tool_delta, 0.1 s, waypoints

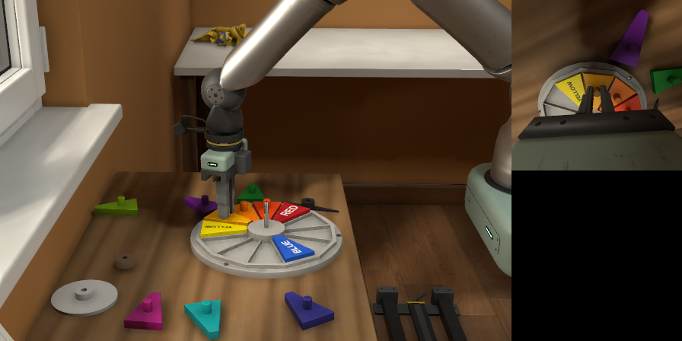R -53 560 1234, 1 100 0, 34 0 94, 13. Base. Camera 603, 0 37 93, 100 0 0

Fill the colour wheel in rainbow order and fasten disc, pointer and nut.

R500500503500500500487 B500500500
